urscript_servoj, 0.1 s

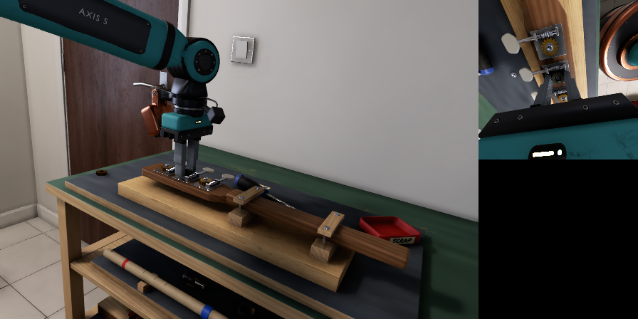R joints 21 -3 107 0 76 -108, 583 -203 104, 0 0 -100, -100 7 0, 24. Camera 66 -582 335, 86 42 -30, 47 -88 11
servoj([0.3727, -0.0522, 1.8635, 0.0043, 1.3286, -1.8770])
rq_move(199)

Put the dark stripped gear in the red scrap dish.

servoj([0.3917, -0.0398, 1.7962, -0.0040, 1.3822, -1.9030])
rq_move(255)
